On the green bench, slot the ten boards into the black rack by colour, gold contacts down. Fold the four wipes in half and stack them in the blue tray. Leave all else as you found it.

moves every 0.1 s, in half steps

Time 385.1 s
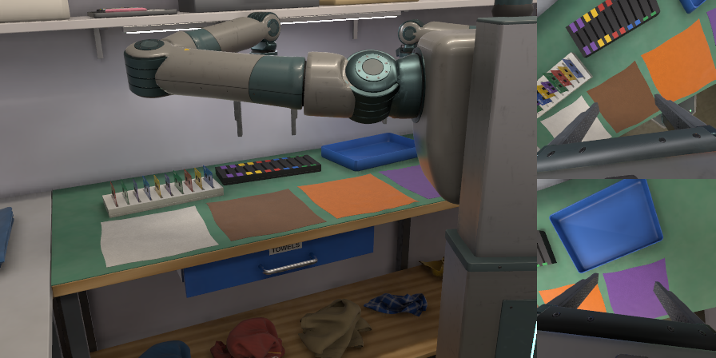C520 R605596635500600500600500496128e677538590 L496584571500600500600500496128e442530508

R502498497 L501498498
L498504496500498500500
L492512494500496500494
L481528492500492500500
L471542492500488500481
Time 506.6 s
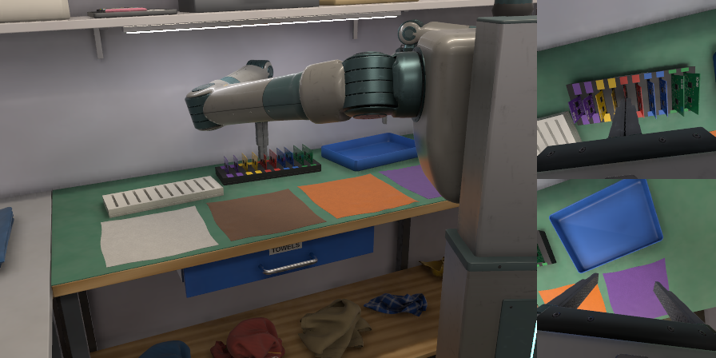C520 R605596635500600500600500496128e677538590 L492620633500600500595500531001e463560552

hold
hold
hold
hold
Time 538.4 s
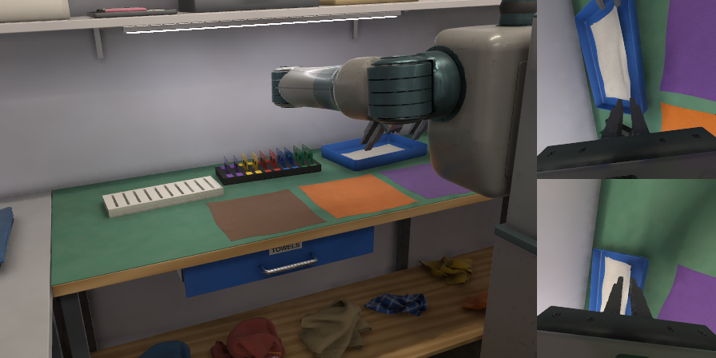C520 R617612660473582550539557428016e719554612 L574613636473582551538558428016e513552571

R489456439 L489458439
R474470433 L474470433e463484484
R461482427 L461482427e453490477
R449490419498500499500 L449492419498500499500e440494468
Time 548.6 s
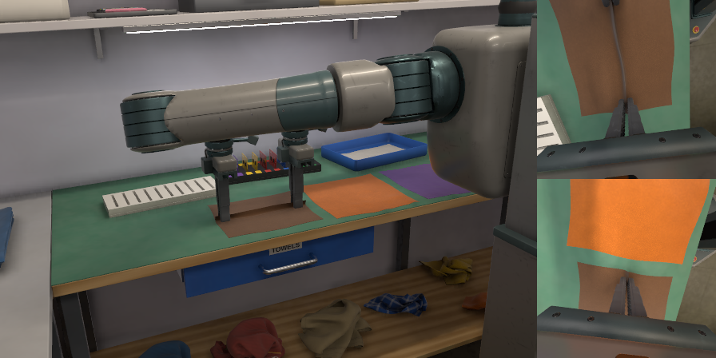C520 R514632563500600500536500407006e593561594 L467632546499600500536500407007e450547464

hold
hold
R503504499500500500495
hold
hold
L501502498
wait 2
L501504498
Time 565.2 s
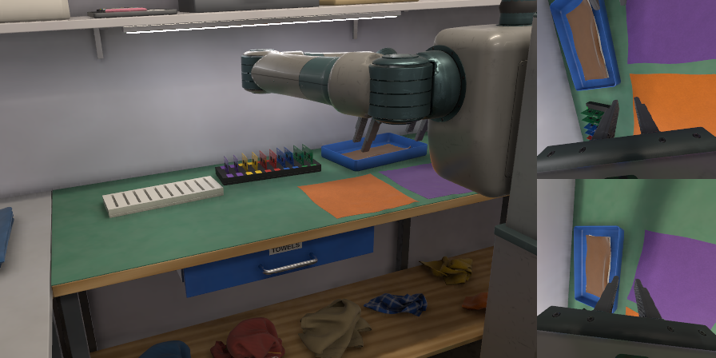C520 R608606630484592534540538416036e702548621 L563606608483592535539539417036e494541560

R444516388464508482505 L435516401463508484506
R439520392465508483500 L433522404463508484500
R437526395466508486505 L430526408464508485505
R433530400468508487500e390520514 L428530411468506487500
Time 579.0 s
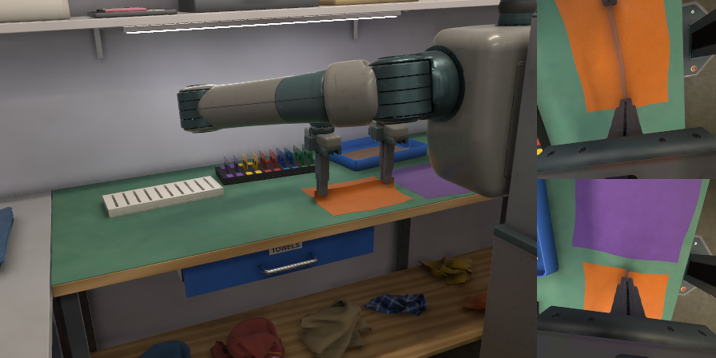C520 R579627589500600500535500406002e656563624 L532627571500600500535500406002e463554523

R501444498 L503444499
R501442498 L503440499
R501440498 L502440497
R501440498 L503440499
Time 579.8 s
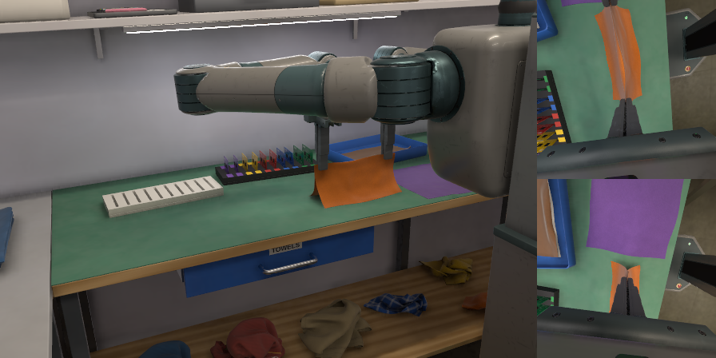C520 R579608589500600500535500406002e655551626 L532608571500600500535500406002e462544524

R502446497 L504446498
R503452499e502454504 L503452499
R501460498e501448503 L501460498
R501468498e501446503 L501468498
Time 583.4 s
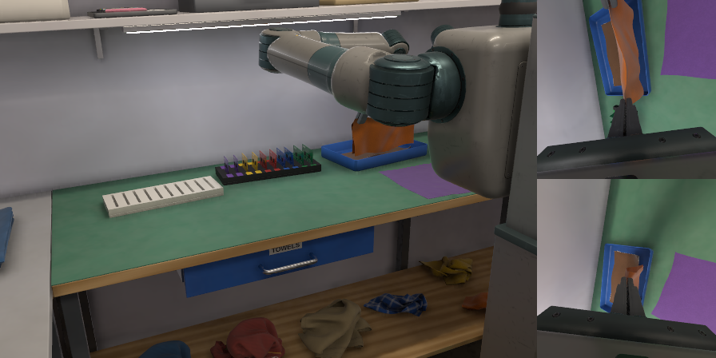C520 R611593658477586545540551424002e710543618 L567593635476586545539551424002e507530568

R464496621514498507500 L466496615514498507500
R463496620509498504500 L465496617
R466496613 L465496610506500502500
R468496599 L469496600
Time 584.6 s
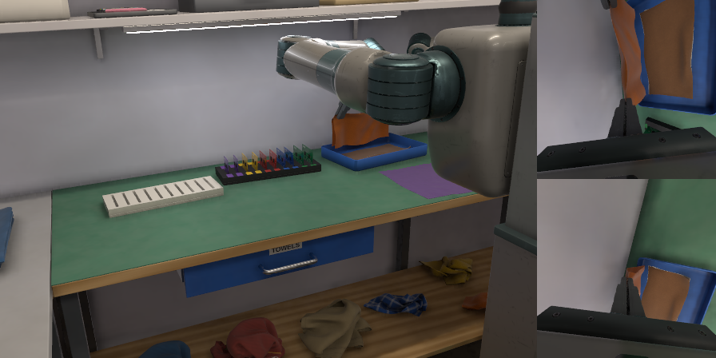C520 R600597694474582550539557428002e695546623 L557597670473582551538558428002e517535573

hold
hold
hold
hold
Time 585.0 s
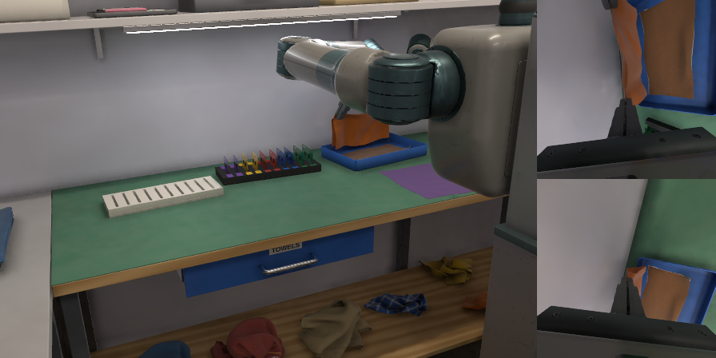C520 R600598694473582550539557428002e695547623 L557598671473582551538558428002e518535573

hold
hold
R498496496 L496498495
R496496495
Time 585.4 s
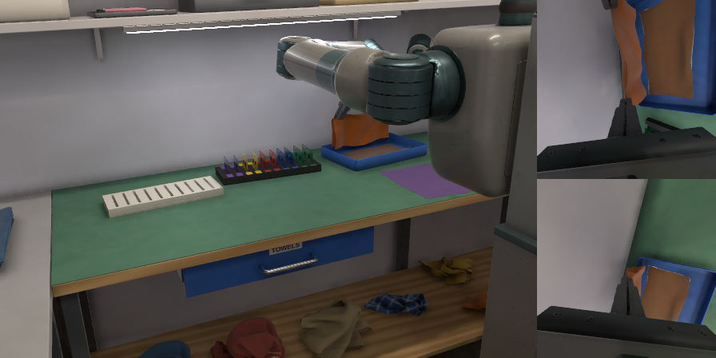C520 R600598694473582550539557428002e695547623 L556598670473582551538558428002e517535573

hold
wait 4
R499498497
R501502496 L499502494
R502508494 L500508493
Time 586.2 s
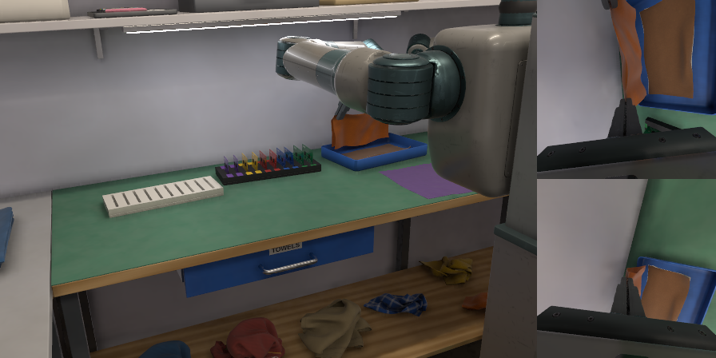C520 R600598694473582550539557428002e695547623 L556598670473582551538558428002e517536573

R504514491 L502516490
R505518486 L505520486
R507522483 L508522481
R510522478 L510522478
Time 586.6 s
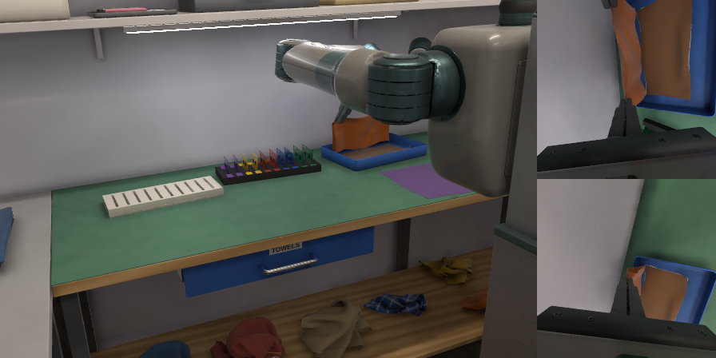C520 R600601692473582550539557428002e696548623 L557601669473582551538558428002e516537573

R512520476 L512520476
R511520474 L511518474
R511518474 L512518472
R511520474 L511520474
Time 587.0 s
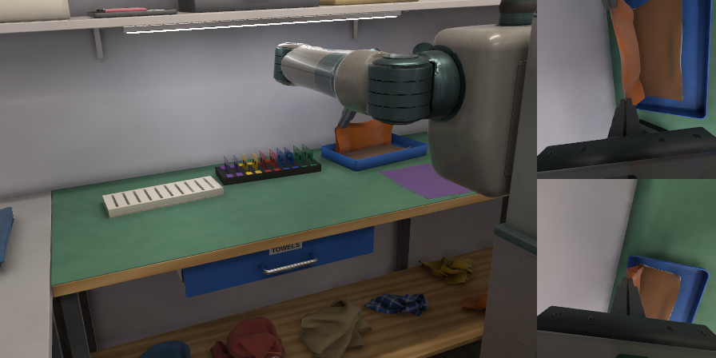C520 R602604689473582551539557428002e699550621 L559604666473582551538558428002e515539572

R513520475 L511522474
R511522474 L510522475
R511520474 L511522474
R511520474 L510520475
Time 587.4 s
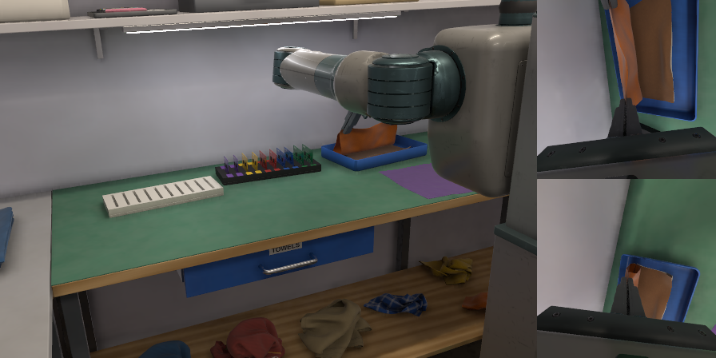C520 R604608685473582551539557428002e702552620 L561608661473582551538558428002e515542572

R513520475 L511520474
R513520475 L510520475e500508500
R512522476e511508495 L510522475
R510522475e512512494 L512522476
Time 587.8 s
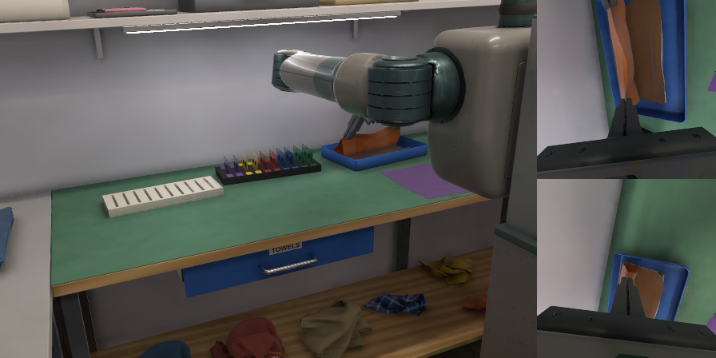C520 R607612681473582551539557428002e705555619 L563612657473582551538558428002e514543572

R510518475e512506494 L512520476
R511520474 L513522475
R512520476 L511522474
R510522475 L510520475
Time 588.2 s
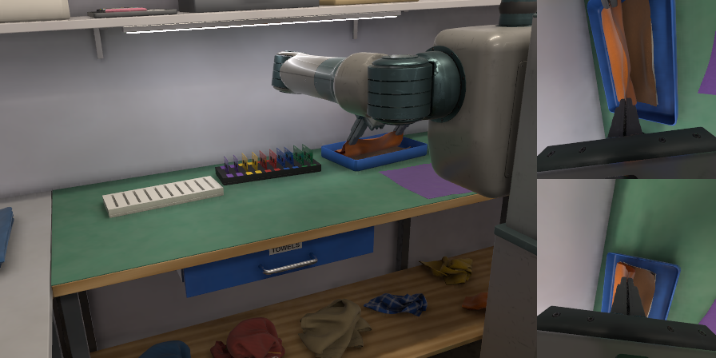C520 R609616678473582551539557428002e707555618 L565616654473582551538558428002e514545572

R510522475 L510522475
R511522474 L510520475
R513520475 L510520475
R513520475 L511520474
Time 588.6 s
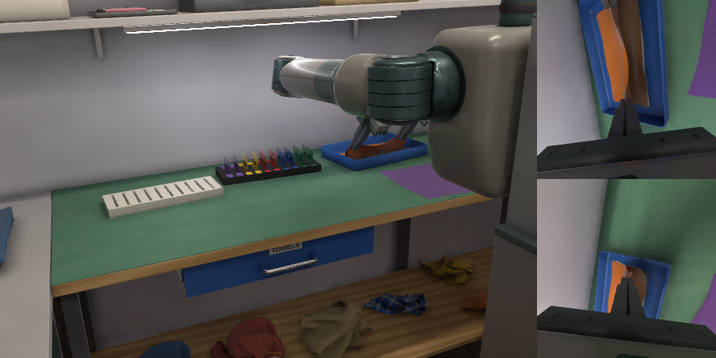C520 R610620674473582551539557428002e710558616 L567620650473582551538558428002e514547572

R512520476 L510522475
R509518477 L510520478
R506516480 L509518480
R506512485 L506512485
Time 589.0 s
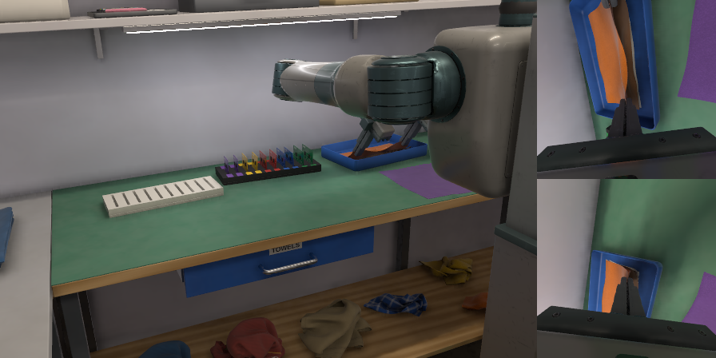C520 R612623671473582551539557428002e712559615 L568623647473582551538558428002e515550572

R505508489 L504508488
hold
R501500496
hold
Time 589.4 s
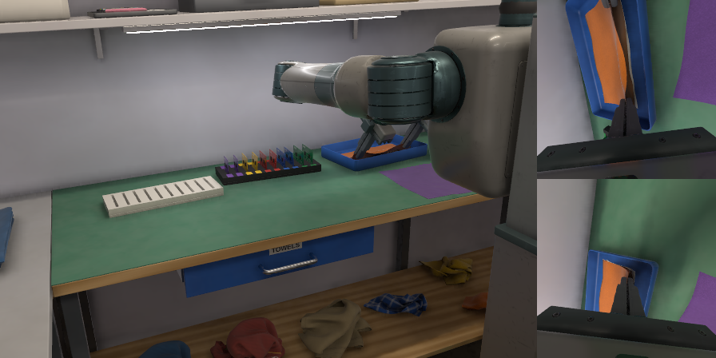C520 R613624669473582550539557428002e713560615 L569625646473582551538558428002e515550572

hold
R499496497500500500514 L499498497500500500514
hold
hold
hold
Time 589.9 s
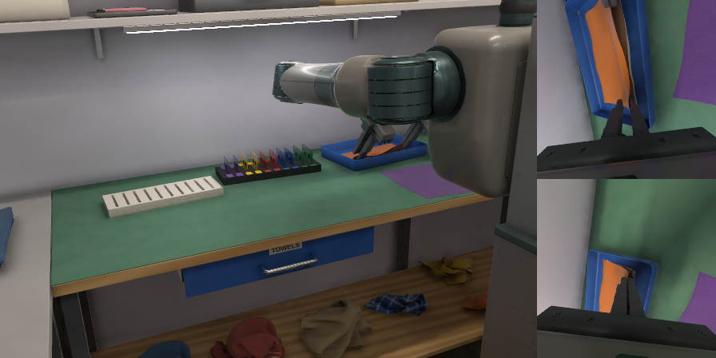C520 R613624669473582550539557428002e713560615 L569625646473582551538558428016e515550572

hold
hold
hold
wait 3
R499494494 L501494496
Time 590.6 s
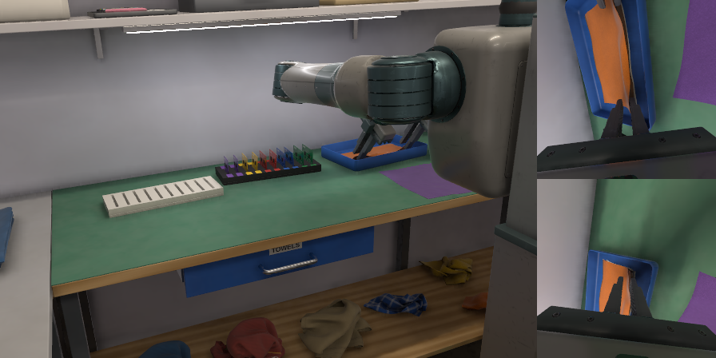C520 R613624669473582550539557428016e713560615 L569625646473582551538558428016e515550572

R500490493 L503490492
R504482488 L505480486
R507472483 L508472481
R511460474 L510460475
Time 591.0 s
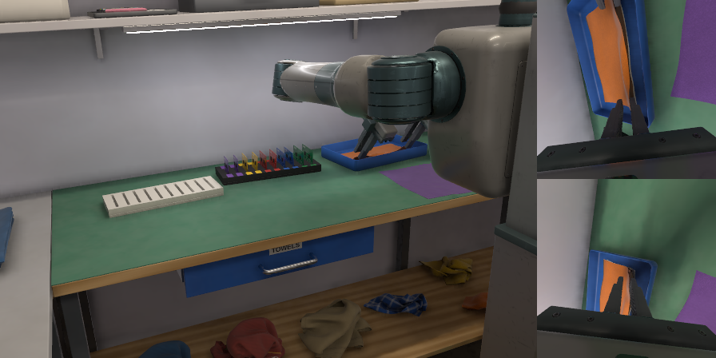C520 R614622668473582550539557428016e714559614 L570622644473582551538558428016e514549572

R514450469 L513450470
R518442464 L518442464
R520436458 L521438459498500499500
R523436453497502498500 L522436454496500499500
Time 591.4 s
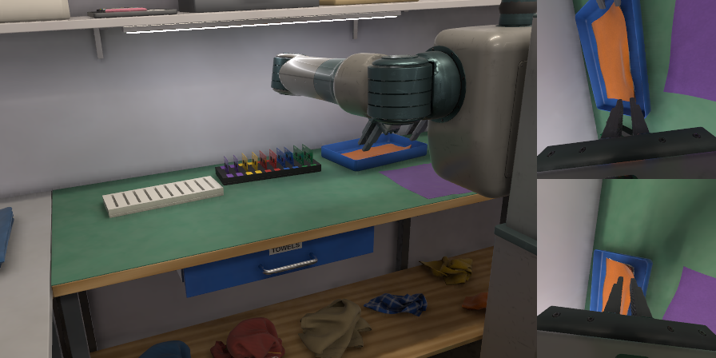C520 R616615664473582551539557428016e718555613 L572615640473582551538558428016e514545572

R527440448491502496506e518458495 L524438451492502497506
R531448441486504493500e514458497 L529450445486504493500
R534460434481504489505 L529462440482504490505
R539476427476506488500 L533476435476506488500
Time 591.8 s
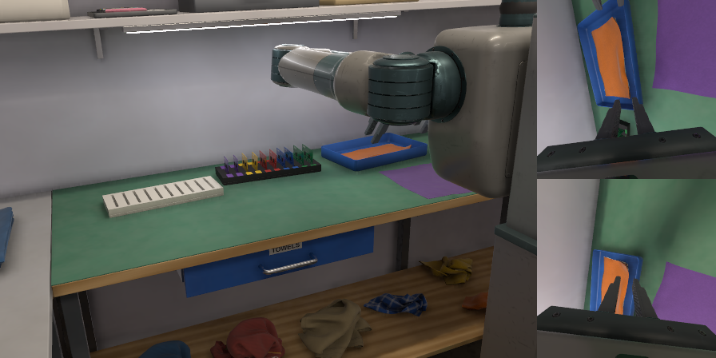C520 R621605654477586546539552424028e721549612 L577605631476585546539552424027e513540572

R541490424473506486505 L537490433472506488506
R545500422469508486500 L538500434469506486500
R545506422467508484505 L540506433467506484505e502510501
R545512422465508483500 L536512435467508484500e500516500
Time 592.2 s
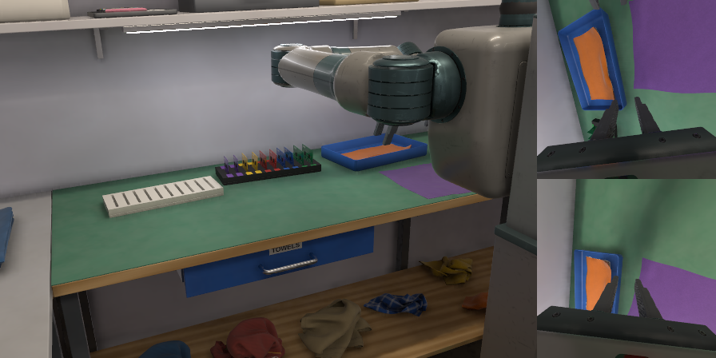C520 R628604642485593533539536415038e723546611 L583605621484593532539536415038e513540572

R542516422465508483505 L536516435467508484505e500518500
R541524424467508484500 L535524436466508486500
R540528425469508486506 L535530436468508487505
R539534430470506487500 L535536439470506487500
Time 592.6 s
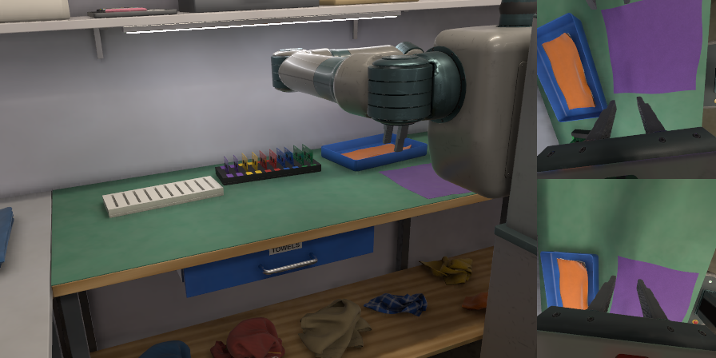C520 R635608630494599515538517409049e723546611 L589608611493599515538516409048e514543572

R538538431474506489500 L531540441474506489500
R535540436479504492500 L528540446480504491500
R530540443485504494500 L525540449485504494500
R525534454491502496500 L522536457
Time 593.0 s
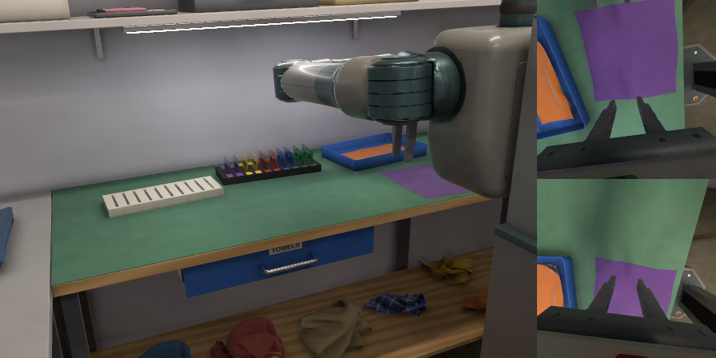C520 R641615620499600503536503407049e726548609 L594615602499600502536503407048e515550572

R518530464e511508491 L518530464494502498503
R513520475 L513522475498500499500
R507514483498500499500 L508514481
hold
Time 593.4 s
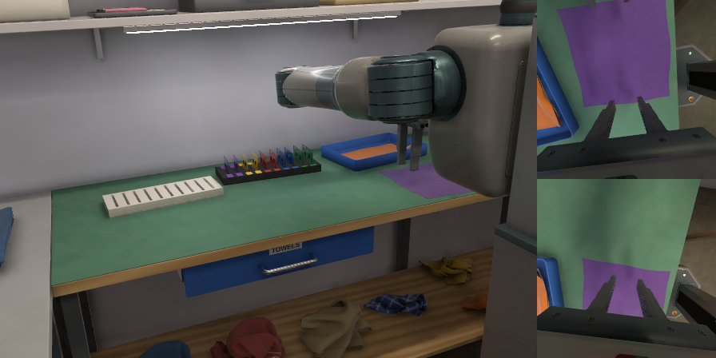C520 R644619615500600500535500406049e728549607 L597620597500600500535500406051e516554572

hold
hold
hold
R499502497 L499502497
R499506497 L499506497
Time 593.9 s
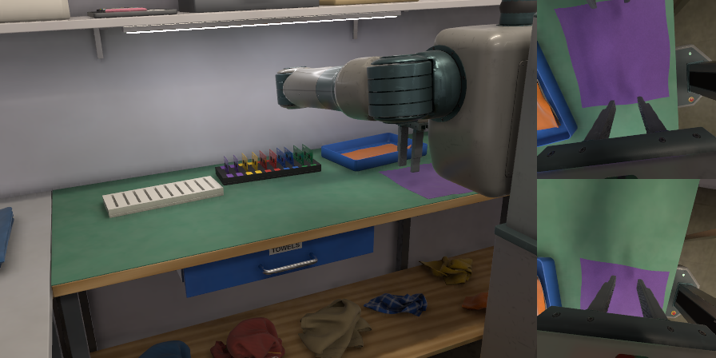C520 R644620615501600500535500406049e728550607 L597620597500600500535500406051e516554572

R499514497 L498516499
R499522497 L498524499
R499532497 L498534499
R498538499 L499540497
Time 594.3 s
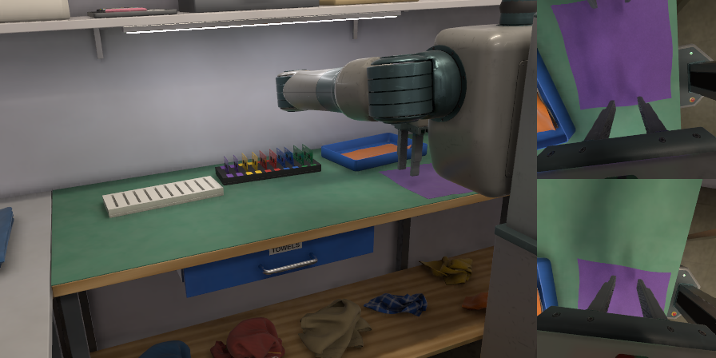C520 R644623615501600500535500406049e728551607 L597624597500600500535500406051e516556571

R499540497 L499540497
R499536497 L499534497
R499526497 L499526497
R499516497 L499518497
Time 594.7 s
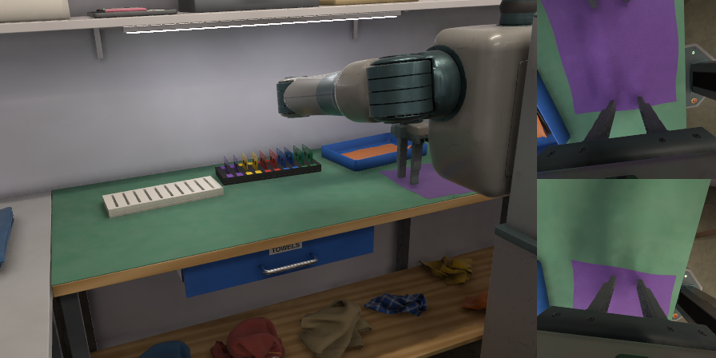C520 R644629615501600500535499406049e728554607 L597629597500600500535500406051e517560571

R498508499
hold
hold
hold
hold
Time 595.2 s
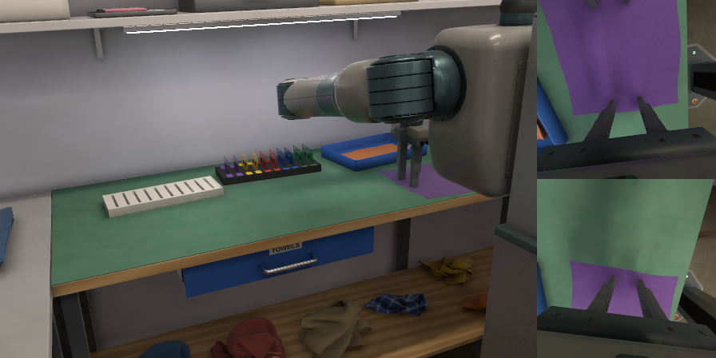C520 R644631615501600500535500406049e728555607 L597631597500600500535500406051e517561571

R499500497 L499500497
R499502497 L499502497
R499504497 L499504497
R499504497 L499506497
R499504497 L499506497
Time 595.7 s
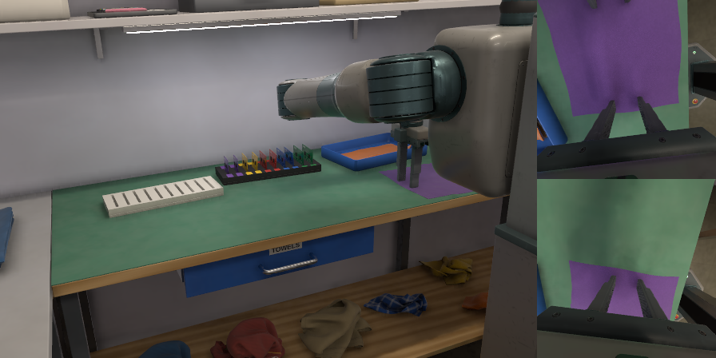C520 R644632615501600500535500406049e728555607 L597632597500600500535500406051e517561571

R499504497 L499506497
R498506499 L499506497500500500497
R498506499
L498504499
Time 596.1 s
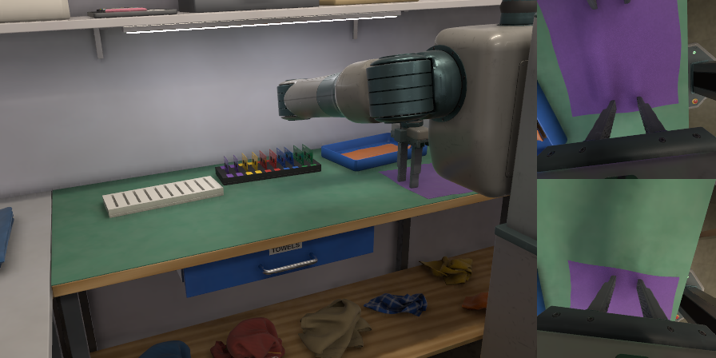C520 R644632615501600500535500406048e728556607 L597632597500600500535500406049e517562571

R498506499500500500492 L498504499500500500492
R498504499
hold
R499502497
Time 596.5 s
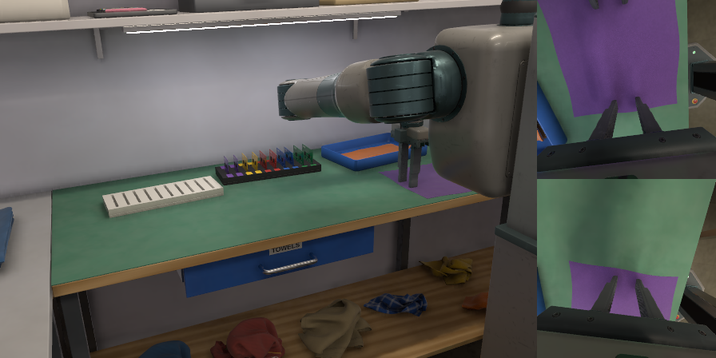C520 R644632615501600500535500406041e728556607 L597632597500600500535500406041e517562571

R499502497500500500490 L498504499500500500490
R499502497500500500490 L498502499500500500490
R499502497500500500492 L498502499500500500492
hold
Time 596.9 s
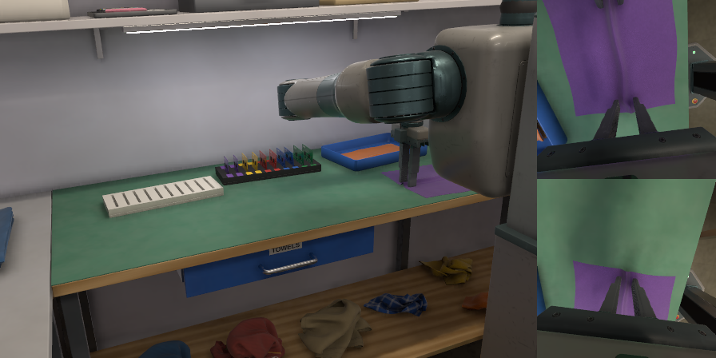C520 R644632615500600500535500406025e728556607 L597632597500600500535500406032e517562571

L498504499
hold
hold
hold
